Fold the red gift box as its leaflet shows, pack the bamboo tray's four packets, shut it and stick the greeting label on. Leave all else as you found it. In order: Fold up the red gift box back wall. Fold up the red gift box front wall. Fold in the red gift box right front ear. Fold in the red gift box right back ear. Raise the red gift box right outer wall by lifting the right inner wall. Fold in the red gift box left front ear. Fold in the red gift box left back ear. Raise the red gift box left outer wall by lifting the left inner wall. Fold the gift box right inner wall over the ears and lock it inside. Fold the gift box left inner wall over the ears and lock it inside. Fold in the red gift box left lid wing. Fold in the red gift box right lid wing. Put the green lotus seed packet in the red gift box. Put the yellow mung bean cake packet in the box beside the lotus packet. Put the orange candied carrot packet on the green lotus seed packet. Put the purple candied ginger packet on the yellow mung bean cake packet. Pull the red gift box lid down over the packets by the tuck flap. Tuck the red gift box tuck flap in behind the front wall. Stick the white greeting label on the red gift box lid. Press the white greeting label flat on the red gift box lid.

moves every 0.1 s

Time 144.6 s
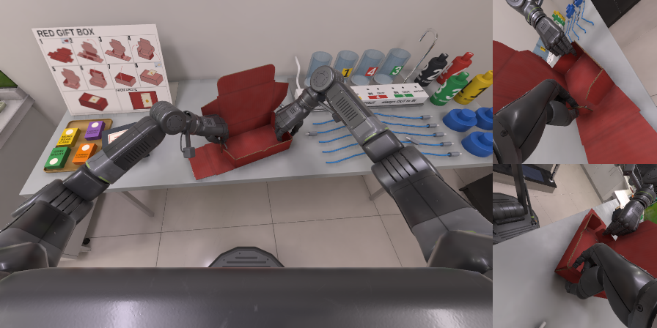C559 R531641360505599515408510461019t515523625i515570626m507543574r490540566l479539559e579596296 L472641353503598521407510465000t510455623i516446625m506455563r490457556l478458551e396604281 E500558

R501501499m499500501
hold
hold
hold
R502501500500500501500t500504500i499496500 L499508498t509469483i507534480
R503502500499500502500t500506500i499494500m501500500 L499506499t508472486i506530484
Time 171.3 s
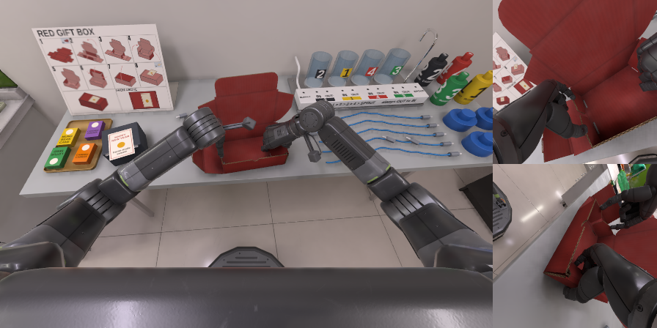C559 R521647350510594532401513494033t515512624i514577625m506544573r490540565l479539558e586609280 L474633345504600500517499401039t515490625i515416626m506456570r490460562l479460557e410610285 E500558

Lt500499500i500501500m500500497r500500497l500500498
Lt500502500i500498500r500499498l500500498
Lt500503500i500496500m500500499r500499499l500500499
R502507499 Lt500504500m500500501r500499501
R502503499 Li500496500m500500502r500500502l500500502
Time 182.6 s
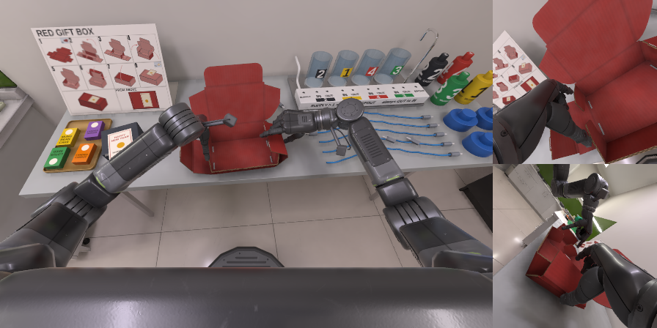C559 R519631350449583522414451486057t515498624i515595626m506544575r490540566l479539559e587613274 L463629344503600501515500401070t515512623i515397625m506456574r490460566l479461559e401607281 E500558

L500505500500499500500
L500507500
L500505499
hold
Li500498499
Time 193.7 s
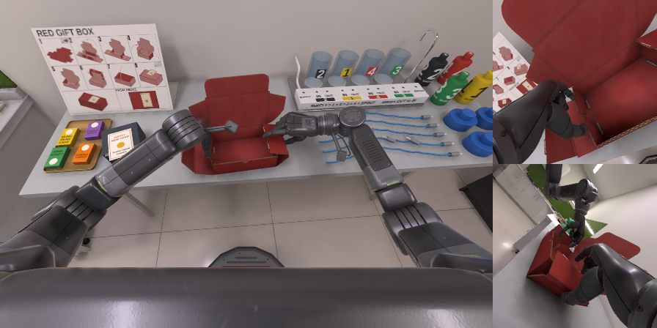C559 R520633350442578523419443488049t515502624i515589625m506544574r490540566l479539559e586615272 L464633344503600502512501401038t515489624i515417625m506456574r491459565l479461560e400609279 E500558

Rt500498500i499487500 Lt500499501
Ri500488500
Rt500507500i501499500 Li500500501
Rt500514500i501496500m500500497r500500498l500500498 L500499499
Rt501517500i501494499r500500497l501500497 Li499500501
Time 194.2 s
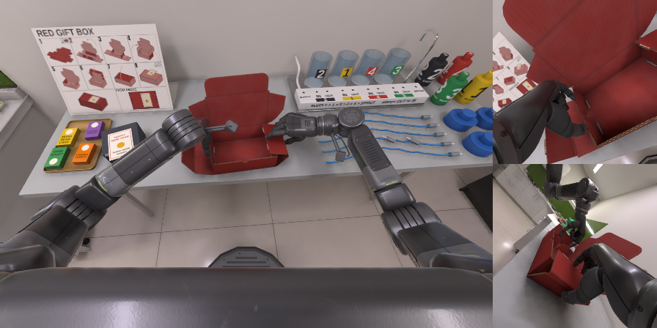C559 R520634350442578523419443488039t515506624i515577625m506544574r490540566l479539559e586615272 L464633344503600502512501401037t515489625i516417626m506456574r491459565l479461560e400609280 E500558

Rm500500497 Lt500500499
Rt500512499i500491499m500500497r500500497l501501497
Rt500510499i500492499m500500497r500500497
Rt500510499i500492499m500500497l500500498 Li500500499
Rt501508499i501494499m500500497r500500497l500500498
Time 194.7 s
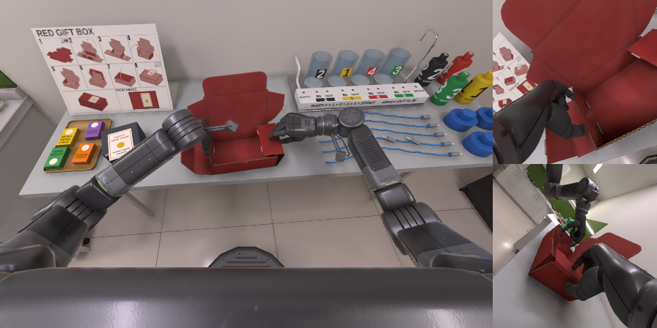C559 R520634350442578523419443488017t515522624i516565624m506544568r490540561l479540555e586615272 L464633344503600502512501401038t515490624i515416626m506456574r491459565l479461560e401609280 E500558

Rt500504499i500499500m500500497l500500498
Ri500498500m500500497r500501497 Li500501500
Rt500501500i499499500m500501499r499501499l500501499
Rm500501501r499502500l500501500
Rt500501500i500499500m500500502r500501501l500500501 L499501499t501500501
Rt500501500m500500503r500500502l500499502 L500502499
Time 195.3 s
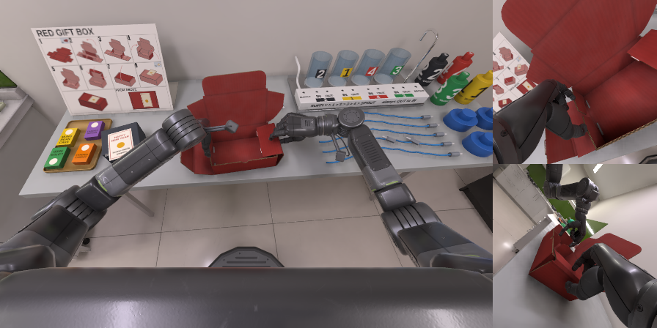C559 R520634350442578523419443488015t515524624i515564624m506544566r490542559l478541553e586615272 L464633344503600502511501401038t515490624i515416625m506456574r491459565l479461560e400609280 E500558

Ri500500501m500500503r500499503l500499503 Li501501500
Rt500500501i500501501m500500503 L500503498t501501500
Rm500500503r500500503l501500502
Rm500500503r500500502l501500502 L500504497
Rr500500502 Lt500503500
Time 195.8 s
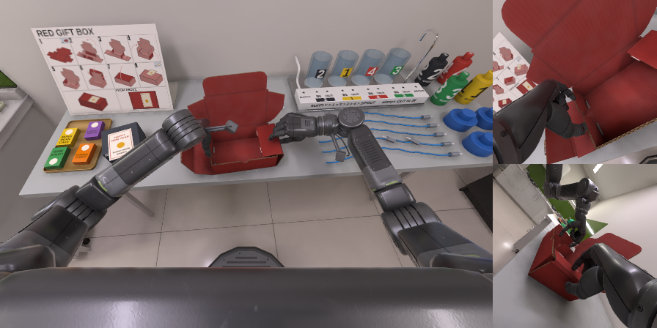C559 R520634350442578523419443488017t515522625i516565625m506544570r490541563l479540557e586615272 L464633344503600502512502401036t516488624i515417625m506456574r491459565l479461560e400609279 E500558

Rt500501499m500500502
hold
Rr500500501l500500501 Lt500504500
Lt500505500
Ri499500500
Rm500500501 Li499500501
Lt500505500
L499504498499500500500t500505500
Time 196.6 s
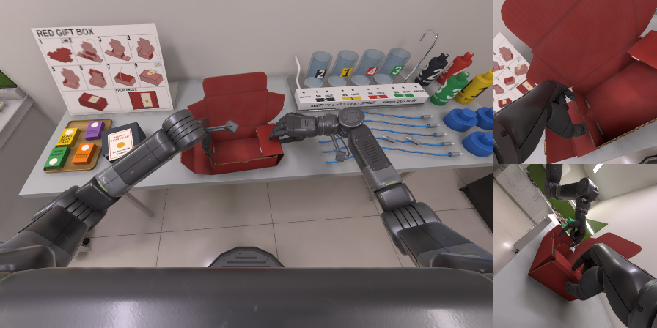C559 R520634350442578523419443488017t515522624i515565625m506543573r490541565l479540558e586615272 L464633344503600502512502401037t516489624i515418626m506456574r491459565l479461560e400609279 E500558

L499504498498500500500t500505500i500499500
L499504498497500500500
L500504498497500500500
hold
L500504498498500500500i501498499
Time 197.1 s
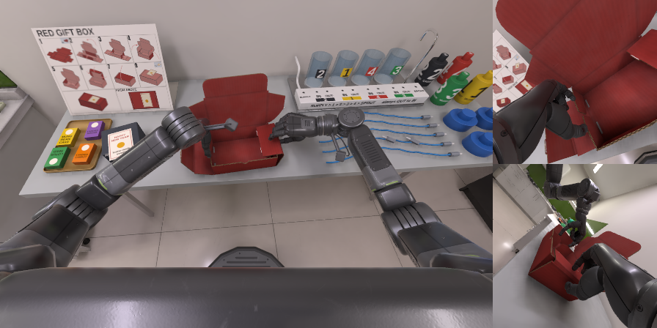C559 R520634350442578523419443488017t515522624i515565625m506543573r490541565l479540558e586615272 L464633344504600499512499401038t516490624i514418626m506456574r491459565l479461560e401609280 E500558

hold
Li501497499
hold
Li500498501
Lt500502500
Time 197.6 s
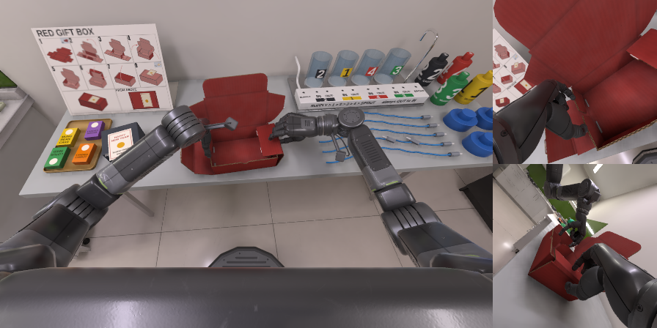C559 R520634350442578523419443488017t515522624i515565625m506543573r490541565l479540558e586615272 L464633344504600498512497401039t516491624i515417625m506456574r491459565l479461560e401608280 E500558

hold
hold
L499505499500500500500t500498501i500501500
Lt500496500i500504500m500500499l500500499
Lt500495500i500505500m500500497r499500497l500500497
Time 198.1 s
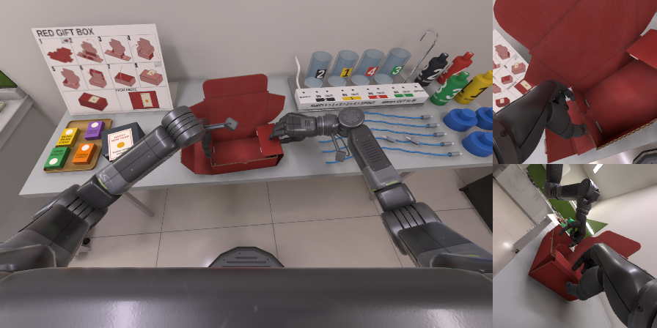C559 R520634350442578523419443488017t515522624i515565625m506543573r490541565l479540558e586615272 L464633344504600498511498401036t515488624i515418625m506456574r491459565l479461559e401609280 E500558

Lt500496500i501505500
L499504499501500500500t500495500m500500497
L499504499t500497500m500500497r500499498l500499498
Lt500499500i500501500
Lm500500499l501500500
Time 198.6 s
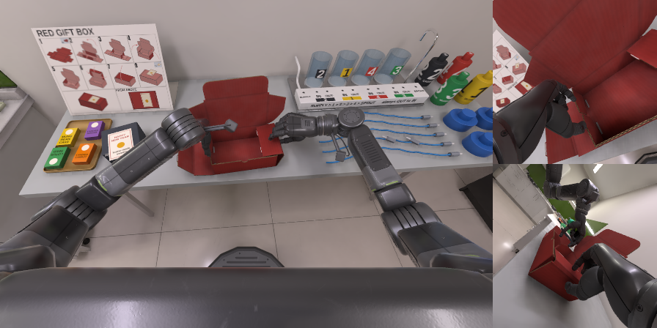C559 R520634350442578523419443488017t515522624i515565625m506543573r490541565l479540558e586615272 L464633344504600500511500401031t515485624i515421625m506456569r490459562l479460556e401609280 E500558

Lt500501500i500499500m500500501r500500501
hold
Lt500502500m500500502r500501502l500500501
Ll500500501
Ll500500501
R499499500500500498500 Li500499500m500500501r500500501l500500501
R497500499501499496500
R495500499501499494500 Lm500500501
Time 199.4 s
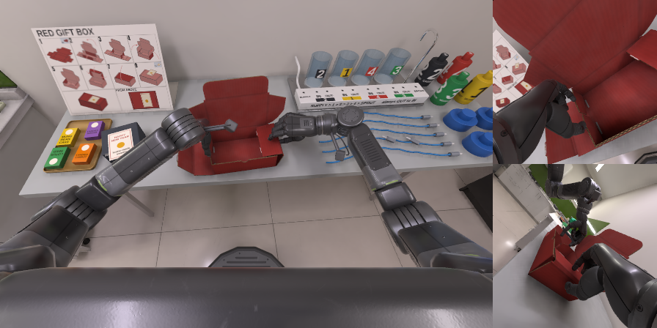C559 R520634350444580523417446487017t515522624i515565625m506543573r490541565l479540558e586614272 L464633344504600500511499401031t515485624i515421625m506456572r490460564l478460558e400609279 E500558

R493500499501499494500 Lr500500501
R493499499501500494500
R494499499501500494500 Ll501500501
R495500499501500492500t500501500i500505500m500500501r500499501l500499501
R495501499502500490500t500498500i500507500
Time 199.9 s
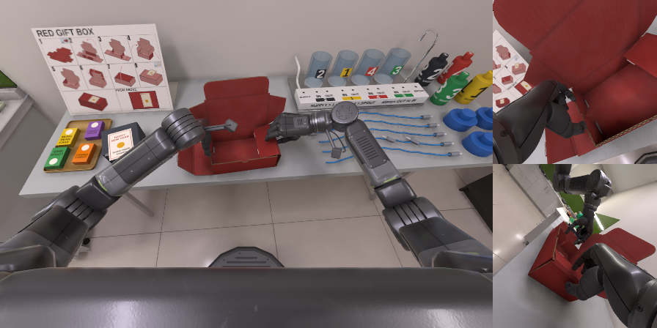C559 R517635350454586524411456486018t515522624i515567625m506543573r490540565l478539559e587613274 L464633344504600500511499401031t515485624i515421625m506456572r490460565l479460559e400609280 E500558

R495502498502500486500i500507500
R495503498503500483500r500500501
R495504499503500481500
R495505499503500480500t500500501
R495506499503500479500
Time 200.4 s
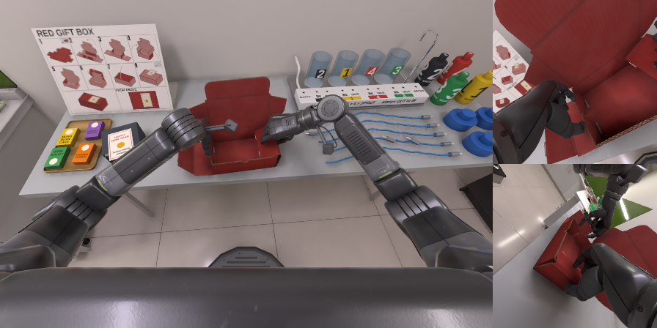C559 R516637350481594528402485485024t515520625i515573625m506543574r490540566l478539559e588609278 L464633344504600500511499401031t515485624i515420625m506456572r490460565l479460559e401609280 E500558

R495507498504500479500t500501500
R496507499504500480500
R497508499503500480500
R497507499503500480500
R497507499503500481500i500499500
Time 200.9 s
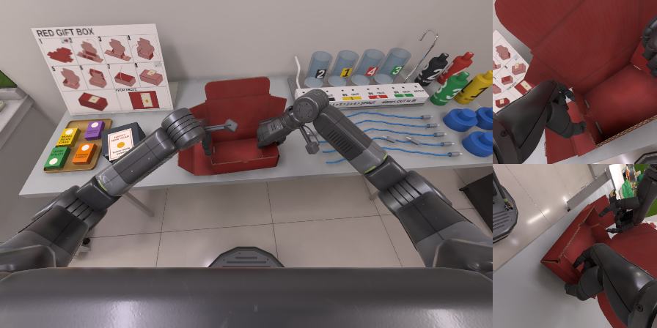C559 R516641350514593533403520485023t515521624i515573625m506543574r490540566l478539559e585605285 L464633344504600500511499401031t515485624i515420625m506456572r490460565l479460559e401609280 E500558

R498506499503500485500
hold
hold
hold
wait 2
R501500500
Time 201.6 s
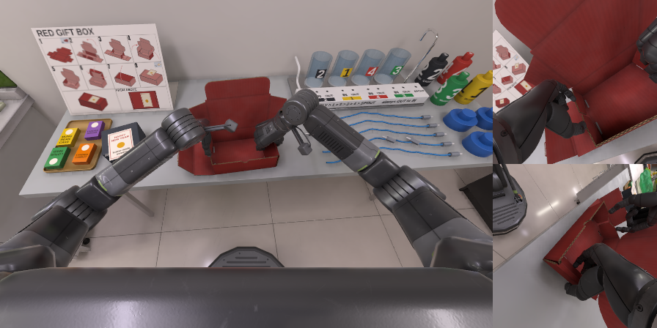C559 R516642350523591535405529485022t515521624i515573625m506543574r490540566l478539559e582604288 L464633344504600500511499401031t515485624i516421625m506456572r490460565l479460559e401609279 E500558

hold
hold
hold
R501500499500500497500t500505500
R501500499501501494500
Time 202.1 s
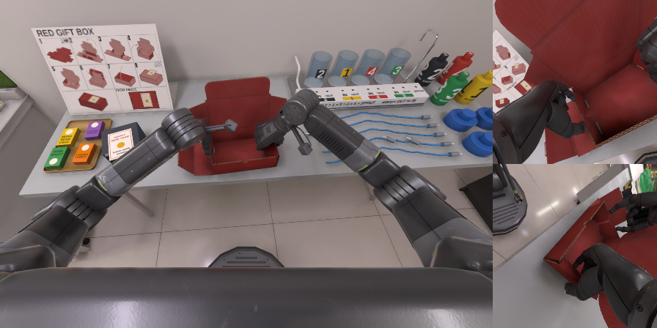C559 R517642350523591535406530485022t515521624i515573625m506543574r490540566l478539559e582604288 L464633344504600500511499401031t515485624i515420625m506456572r490460565l479460559e401609280 E500558

R501500499501501493500
R501501499501501494500t500504500
R502501499501500495500t500504500
R502502500501500496500
R501501500501500497500t500504500
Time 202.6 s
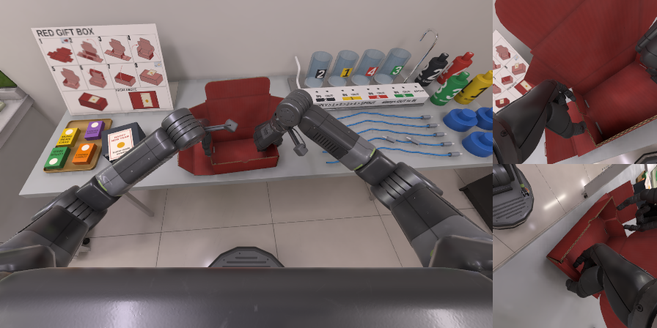C559 R518643350532587536409539487015t515529624i515573625m506543574r490540566l478539559e581603290 L464633344504600500511499401031t515485624i516421625m506456572r490460565l479460559e401609279 E500558

R501501499500500498500t500503500
R501500499t500503500
Rt500503500
Rt500503500
Rt500505498i501493499r500500499
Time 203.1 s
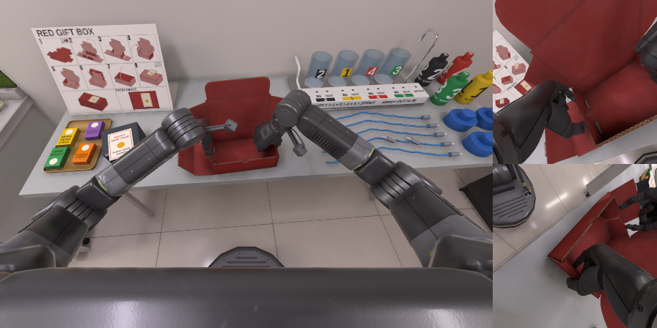C559 R518643350534587536410541487011t515532624i515573625m506543574r490540566l478539559e580603290 L464633344504600500511499401031t515485624i516421625m506456572r490460565l479460559e401609279 E500558

Rt502519493i503478494m500500498r500500497l501501498
Rt503530486i505466488m500500497
Rt504531485i505469487m500500497r500500497l501501497
Rt504530485m500500497r500500497
R499499499500500501500i504477490m500500497r500500497l500500498
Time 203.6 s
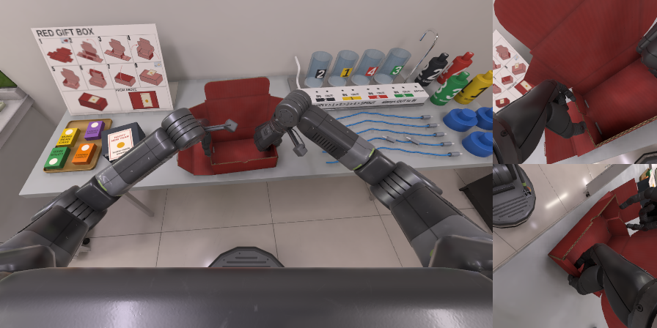C559 R518643350534587536409540487000t516539622i516559622m507543570r490540562l479540556e580603290 L464633344504600500511499401031t515485624i515421625m506456572r490460565l479460559e401609279 E500558

R500498499500500504500t503531484m500500497r500500497l500500498
R500497499499500508500t504530484m500500497r500500497l500500498
R501496500499500511500m500500497l500501498
R502496500499500511500t504531483m500500497r500501497l500501498
hold
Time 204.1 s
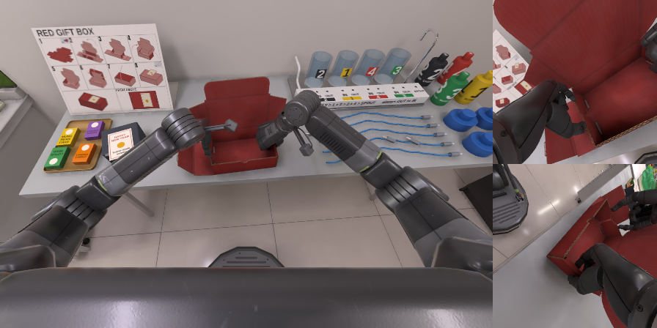C559 R518643349523591535405529486000t516539623i516557623m506546569r490540559l479541553e584604287 L464633344504600500511499401032t515485624i515421625m506456572r490460565l479460559e401609279 E500558

Rm500500497l500501498
hold
Rm500500497r499501499
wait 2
R501496499499500508500t504527486i504481491m500499498r500502499
R502495499497500515500t503523489i503485494l500500499
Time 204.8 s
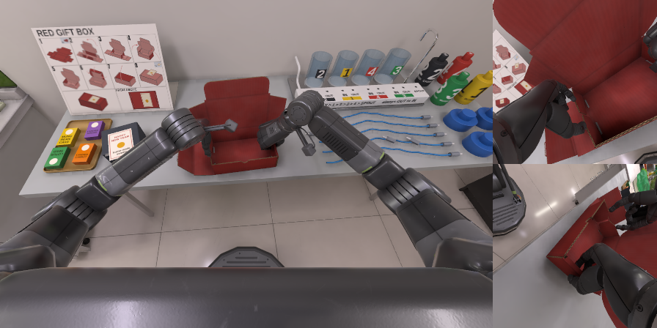C559 R518642349519592534404525486000t516539623i517558623m506549568r490542556l478542551e585604286 L464633344504600500511499401032t515485624i515421625m506456572r490460565l479460559e401609279 E500558

R503496499497500520500t502521491i501488495m500499499
R504498499497500521500t500520492i497491496
R504502500498501516500t500519492i499495498 Lm500500501
R503506500498501510500t500519492i500497499
R502509500t500519493i500499500m500498500
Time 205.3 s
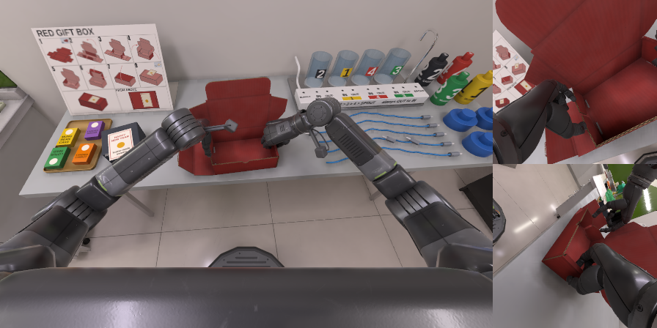C559 R518642350495595531401499486003t517535624i517556622m506551567r490543556l478542551e588607280 L464633344504600500511499401032t515486624i516421625m506456573r490460565l479460559e401609280 E500558

R502512500500500501500t500519493
R502514500500500499500i500499500
R502516500499500498500
R502516499t500518493i501494497
Rm500497500
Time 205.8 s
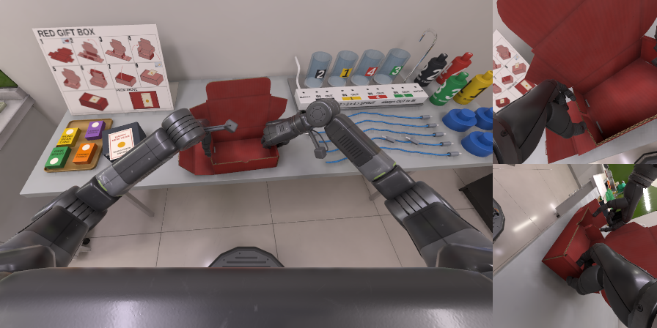C559 R518643350496595532401501487004t517535624i516556623m506551567r490543556l478542551e588607281 L464633344504600500511500401032t515485624i516419625m506456573r490460565l479460559e401609280 E500558

hold
Rt500518494
Ri501496499
R503513499t501527489i502487495l501500501
R503509499t503535483i504480490
R503506499i504480489
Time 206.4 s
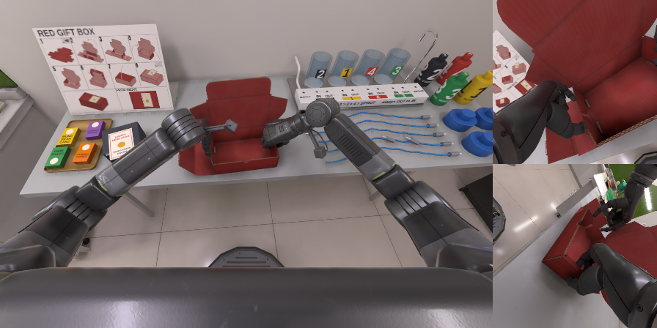C559 R518643350497595532401501487002t517535624i517553622m506550566r490543556l478542551e588607281 L464633344504600500511500401033t515486624i515420625m506456573r490460565l479460559e401609280 E500558

R503502500499500502500t503538481i504479488
R504500500499500504500t503537482i504480489
R504499500
R503498500499500504500i504479488
Rm500498500
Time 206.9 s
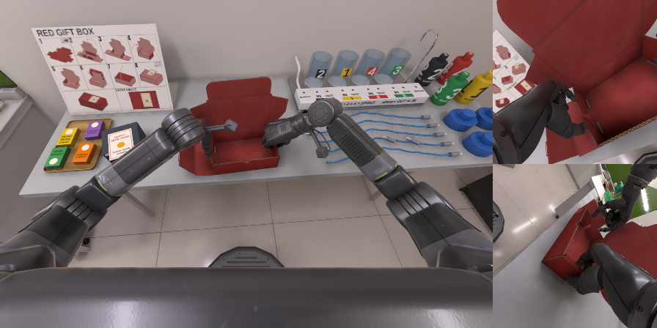C559 R519642350494595531401498487002t517535624i517553622m506551567r490543556l478542551e589607280 L464633344504600500511500401033t515487624i516421625m506456573r490460565l479460559e401609279 E500558

hold
R501498499
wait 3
R501501499
R501503499
R501505499499500500500
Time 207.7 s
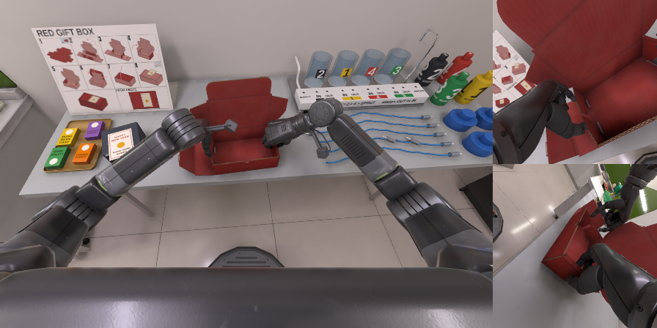C559 R519642350494595531401498487002t517535624i517553622m506551568r490543556l478542551e589607279 L464633344504600500511500401033t515487624i516421625m506456573r490460565l479460559e401609280 E500558

R501507499499500499500
R501509499499500498500
R501511499499500498500
hold
hold
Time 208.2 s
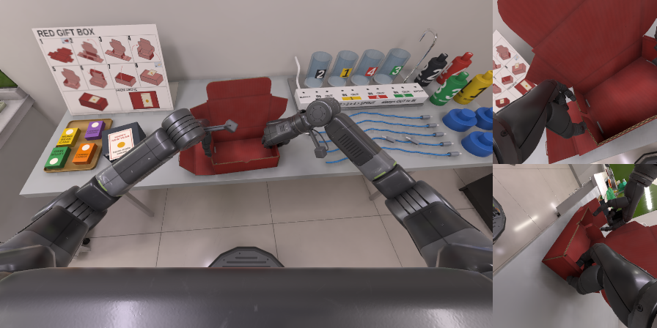C559 R519643350497595532401502487002t517536624i517553622m506551567r490543556l478542551e588607281 L464633344504600500511500401033t516486624i516420625m506456573r490460565l479460559e401609280 E500558

hold
R501512499499499501500t503534484i504482490
R501513499t502531486i503484492
R501514499t502530487i503486493m500498500
R501515499498499501500t502529487
Ri501487494
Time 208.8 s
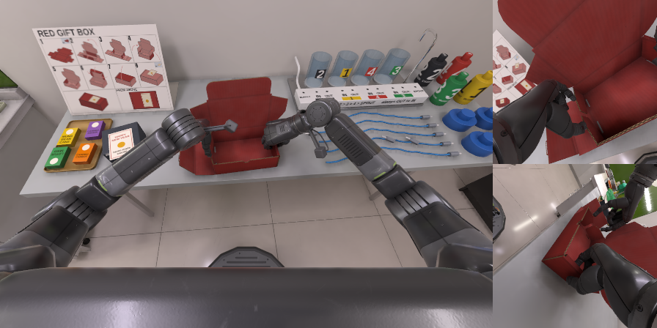C559 R518643351496594533401501486002t517535624i520553622m506551567r490543556l478542551e588607281 L464633344504600500511500401032t516486624i516420625m506456573r490460565l479460559e401609280 E500558

Rt501528488i499488494
R502515499
Rt501527489i501489495
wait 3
Rm501497500
Rt501526489i501490495
R501515499498500500500t501525490i501491496
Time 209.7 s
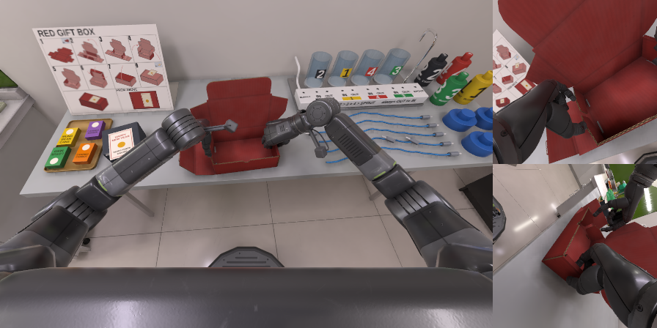C559 R518643351496595532401501486002t517535624i517553622m506550566r490543556l478542551e588607281 L464633344504600500511500401032t516486624i515420625m506456573r490460565l479460559e401609280 E500558

R501516499499500498500i501492496
R501516499499500497500t501524491
R501516499499500497500i501493497
R501516499499500497500
R501516498499499497500m500498500
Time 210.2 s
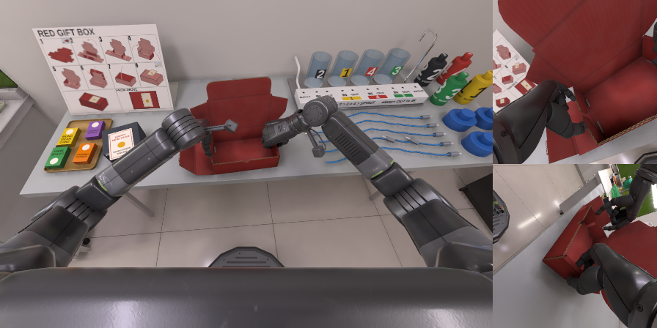C559 R518643351502595532401506487002t517535624i517553622m506550566r490543556l478542551e588607282 L464633344504600500511500401032t516486624i515420625m506456573r490460565l479460559e401609280 E500558

R501516498499499498500
hold
R501515499
hold
hold
Rt501515495i501496498
